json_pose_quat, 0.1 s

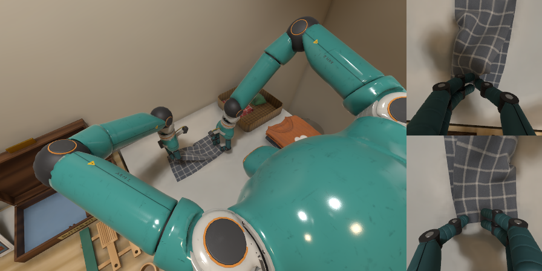R 414 -27 819, 10 21 -97, 99 1 10, 21, tips 0 -18 144, 12 20 146, -12 19 146. L 445 174 870, 0 0 -100, -100 -6 0, 0, tips 0 9 147, 12 -7 148, -12 -6 148. Base. Camera 1 254 1545, 55 -27 -79, -53 -85 -8
{"right": {"position": [0.414, -0.027, 0.819], "rotation": [0.039, -0.696, -0.708, -0.111], "gripper": 0.021, "thumb": [0.000, -0.018, 0.144], "index": [0.012, 0.020, 0.146], "middle": [-0.012, 0.019, 0.146]}, "left": {"position": [0.445, 0.174, 0.870], "rotation": [0.002, 0.729, -0.684, -0.002], "gripper": 0.000, "thumb": [0.000, 0.009, 0.147], "index": [0.012, -0.007, 0.148], "middle": [-0.012, -0.006, 0.148]}, "base": [0.000, 0.000, 0.000]}

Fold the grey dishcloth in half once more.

{"right": {"position": [0.414, -0.027, 0.817], "rotation": [0.039, -0.696, -0.709, -0.112], "gripper": 0.023, "thumb": [0.000, -0.021, 0.145], "index": [0.012, 0.019, 0.146], "middle": [-0.012, 0.020, 0.147]}, "left": {"position": [0.428, 0.182, 0.864], "rotation": [0.036, 0.720, -0.693, -0.009], "thumb": [0.000, -0.011, 0.137], "index": [0.012, 0.007, 0.141], "middle": [-0.012, 0.010, 0.140]}}
